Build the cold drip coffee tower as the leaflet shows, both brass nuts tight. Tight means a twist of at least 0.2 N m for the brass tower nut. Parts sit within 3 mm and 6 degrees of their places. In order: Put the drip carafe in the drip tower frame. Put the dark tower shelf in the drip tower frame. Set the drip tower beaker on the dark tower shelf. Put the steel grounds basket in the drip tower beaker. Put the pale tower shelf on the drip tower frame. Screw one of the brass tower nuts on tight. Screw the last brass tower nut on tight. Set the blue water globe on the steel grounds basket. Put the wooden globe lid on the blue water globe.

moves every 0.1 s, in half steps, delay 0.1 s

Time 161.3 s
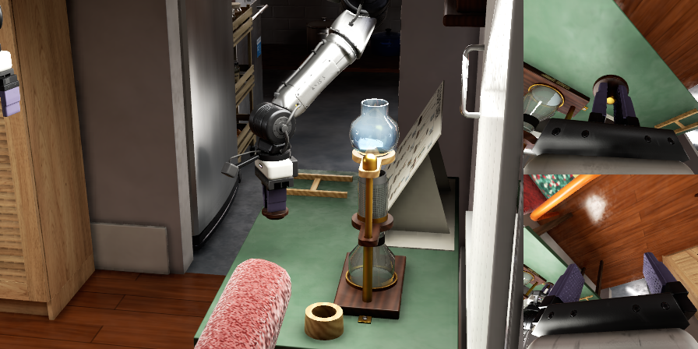C521 R367619648500600500410500544094e319580714 L502678664501600499469501595014e551579703

L530392462
L530392462501498501500
L528392463
L528394463
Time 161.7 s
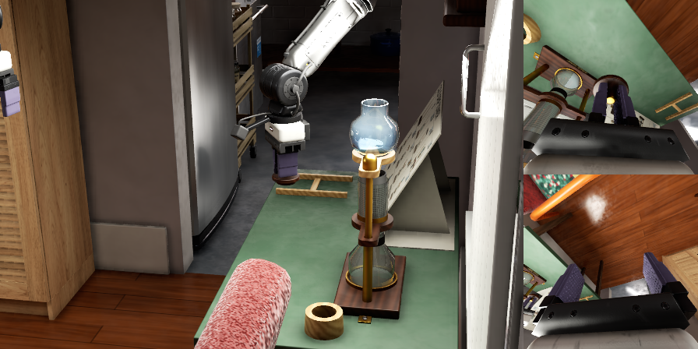C521 R367619648500600500410500544094e319580714 L508656657500600499468501595014e553551691

L528394463
L528396463
L528396463
L533396465
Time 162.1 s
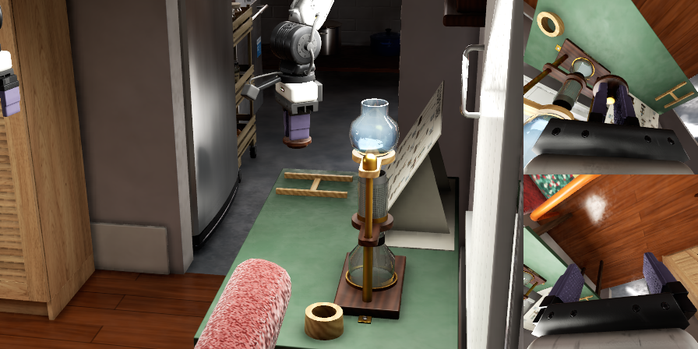C521 R367619648500600500410500544094e319580714 L513634649500600499468501595014e544519681

L538398465
L544404465
L557414464
L569424465
